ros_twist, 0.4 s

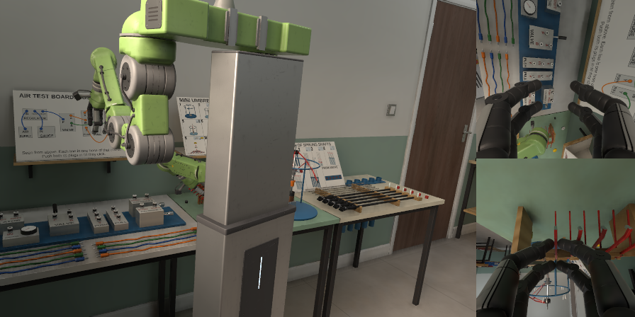R 444 -343 116, -21 -75 -63, 97 -26 0, 4, tips 18 -9 146, 18 11 146, -18 8 146, -18 -8 146. L 555 114 420, 37 -7 -93, 91 -16 37, 40, tips 18 28 147, 18 -28 146, -18 -28 147, -18 28 146. Base. Camera -749 704 639, 68 -70 -22, -70 -71 7

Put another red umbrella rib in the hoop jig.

right_twist: {linear: {x: 0.000, y: 0.000, z: -0.003}, angular: {x: 0.00, y: 0.00, z: 0.00}}
right_gripper: {position: 0.000}
right_thumb: {thumb_x: 0.000, thumb_y: 0.038, thumb_z: -0.022}
right_index: {index_x: 0.000, index_y: -0.056, index_z: -0.032}
right_middle: {middle_x: 0.000, middle_y: -0.050, middle_z: -0.031}
right_ring: {ring_x: 0.000, ring_y: 0.048, ring_z: -0.031}
left_twist: {linear: {x: 0.000, y: 0.000, z: 0.000}, angular: {x: 0.00, y: 0.00, z: 0.00}}
left_gripper: {position: 0.040}
left_thumb: {thumb_x: 0.000, thumb_y: 0.000, thumb_z: 0.000}
left_index: {index_x: 0.000, index_y: 0.000, index_z: 0.000}
left_middle: {middle_x: 0.000, middle_y: 0.000, middle_z: 0.000}
left_ring: {ring_x: 0.000, ring_y: 0.000, ring_z: 0.000}
cmd_vel: {linear: {x: 0.000, y: 0.000}, angular: {z: 0.000}}
